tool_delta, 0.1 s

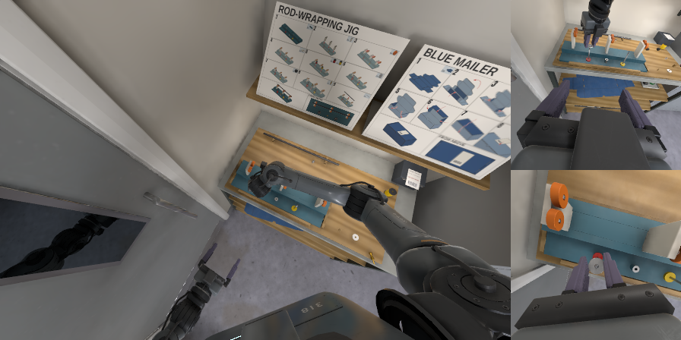R 17 843 247, 1 96 29, 100 0 -2, 29. L -111 756 -49, 47 42 78, 86 0 -51, 94. Base. Camera 956, 0 93 36, 100 0 0

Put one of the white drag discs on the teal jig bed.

R499500507500500500494 L500500500 B500500500
